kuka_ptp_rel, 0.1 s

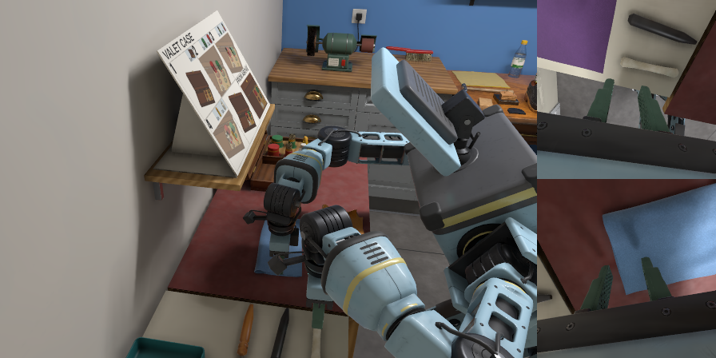R joints 125 -1 -92 74 -89 91 -109, 523 61 33, 0 -5 -100, 6 -100 5, 40. L joints 154 67 -103 122 108 -98 55, 416 321 152, -1 1 -100, 1 -100 -1, 34. Torso joints 307. Base. Camera 430 918 818, 13 -84 -52, -99 -16 2

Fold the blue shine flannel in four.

R: PTP_REL {A1 -0.52, A2 -0.04, A3 -0.34, A4 -0.07, A5 -0.40, A6 -0.47, A7 -0.01}
